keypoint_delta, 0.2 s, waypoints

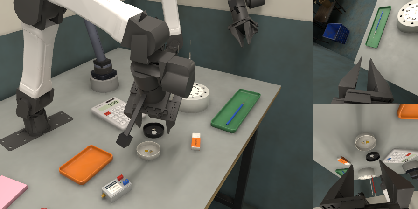R -11 413 584, 14 86 50, -95 -3 32, 72. L 300 337 972, 18 70 -69, -80 52 32, 21. Camera 1286, 0 51 86, 100 1 0

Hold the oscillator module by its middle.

R468494448511495488532495512 L524474463494508510487506500
